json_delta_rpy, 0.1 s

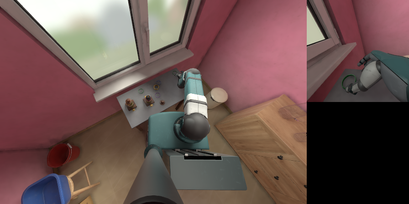R 730 -103 55, 72 42 -55, 50 -86 1, 48, tips 15 4 125, 15 89 126, 6 44 74. Camera -4 173 1023, 36 0 -93, 1 -100 0

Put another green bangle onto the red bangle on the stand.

{"arm": {"position": {"x": 3.6, "y": 2.1, "z": -2.5}}}
